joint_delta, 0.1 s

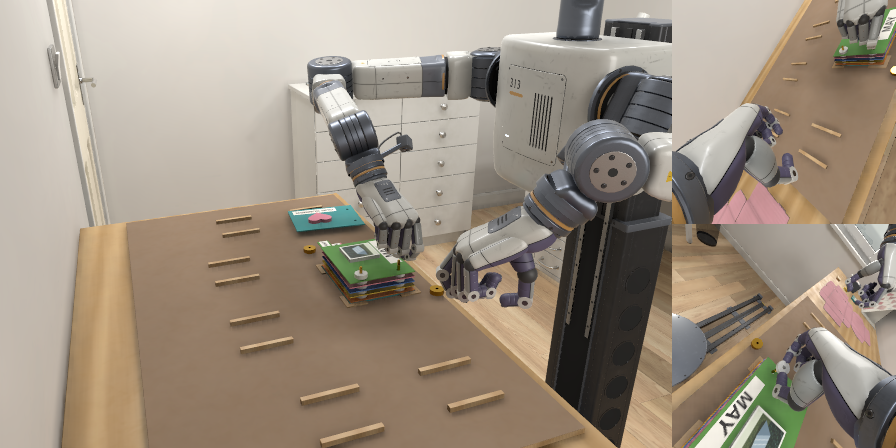R joints 88 26 -97 106 105 -50 -32, 413 54 73, 0 0 -100, -26 97 0, 7, tips 17 31 107, 18 62 108, 6 44 66, -10 42 59, -22 40 53. L joints 114 92 -109 123 95 -58 -5, 440 350 147, 0 0 -100, -83 56 0, 20, tips 17 -23 107, 17 -71 108, 6 -44 74, -10 -40 66, -21 -39 59. Torso joints 670. Base. Camera 815 876 518, -31 -87 -39, -94 34 -2

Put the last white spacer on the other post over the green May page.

R496500498499496502498493t500501499i501495498m500500501r500500500l500500500 L500500500500500500500499t500500500i500500500m500500500r500499500l500500500 B500500500
